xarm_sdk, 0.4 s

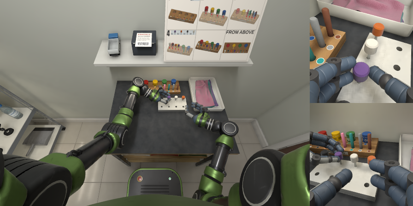R 501 -214 126, 89 32 -31, 34 -94 0, 22, tips 0 -21 146, 12 19 147, -12 19 147. L 614 -93 60, 25 -81 -53, -95 -30 1, 17, tips 0 17 145, 12 -15 147, -12 -17 147. Base. Head 0 57. Camera 103 -1 787, 54 0 -84, 0 -100 0
right.set_servo_cartesian([501.3, -214.2, 125.8, -179.5, -72.0, 19.4])
right.set_gripper_position(151)
right.move_thumb(0.0, -20.7, 146.0)
right.move_index(11.5, 18.7, 146.6)
right.move_middle(-11.5, 19.0, 146.8)
left.set_servo_cartesian([613.6, -92.7, 60.0, 179.4, -58.1, -72.2])
left.set_gripper_position(111)
left.move_thumb(0.0, 17.4, 145.4)
left.move_index(11.5, -15.5, 146.7)
left.move_middle(-11.5, -17.0, 146.9)
base.move(0.0, 0.0, 0.0)
head.move(0.0, 57.3)

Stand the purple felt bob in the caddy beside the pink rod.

right.set_servo_cartesian([501.1, -214.3, 125.9, -179.5, -72.0, 19.5])
right.set_gripper_position(154)
right.move_thumb(0.0, -20.8, 146.0)
right.move_index(11.5, 18.8, 146.5)
right.move_middle(-11.5, 19.1, 146.7)
left.set_servo_cartesian([613.6, -93.1, 64.2, 179.4, -58.1, -72.1])
left.set_gripper_position(10)
left.move_thumb(0.0, 11.8, 143.7)
left.move_index(11.5, -12.0, 145.3)
left.move_middle(-11.5, -12.5, 145.4)
base.move(-0.1, 0.1, 0.0)
